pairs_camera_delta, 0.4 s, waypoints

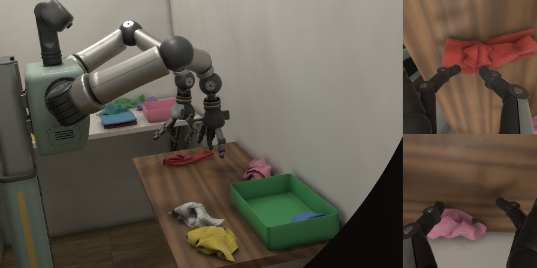R 51 54 1910, 9 96 28, -36 -23 90, 79, tips 0 -49 145, 23 101 131, 0 48 147, -23 101 131. L -77 23 2123, -6 96 26, 100 6 1, 27, tips 0 23 145, 23 -101 130, 0 -22 147, -23 -99 132. Base. Camera 686, -9 -96 -27

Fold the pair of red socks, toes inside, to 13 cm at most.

R: position x=+0 y=+0 z=+0 grip=+1 thumb thumb_x=+0 thumb_y=+0 thumb_z=+0 index index_x=+0 index_y=+2 index_z=-2 middle middle_x=+0 middle_y=+0 middle_z=+0 ring ring_x=+0 ring_y=+2 ring_z=-2 | L: position x=-52 y=+20 z=-6 rotation rx=+0.9 ry=+10.8 rz=-5.3 grip=+7 thumb thumb_x=+0 thumb_y=+5 thumb_z=+0 index index_x=+0 index_y=-1 index_z=-1 middle middle_x=+0 middle_y=-3 middle_z=+0 ring ring_x=+0 ring_y=-4 ring_z=-4 | base forward=+0 left=+0 turn_left=+0.0
